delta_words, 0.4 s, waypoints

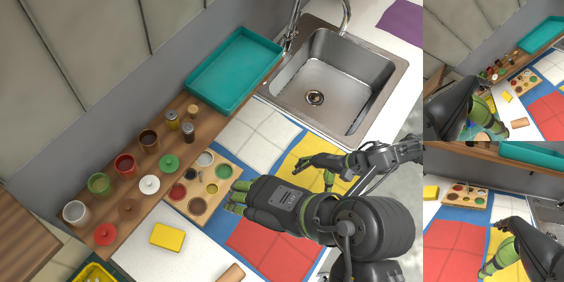R 291 891 342, -21 92 -34, -60 15 79, 96, tips 15 -12 123, 21 106 124, 4 106 125, -13 107 122, -28 104 102. L 99 546 162, 0 100 0, 79 0 -61, 96, tips 15 12 123, 21 -106 124, 4 -106 125, -13 -107 122, -28 -104 102. Base. Camera 1038, 0 88 48, 100 0 0

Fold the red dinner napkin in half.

R left 18 down 27 near 41 tipaway 17 ccw 15 tipright 5t500500500i500500500r500500500 L left 1 B500500500
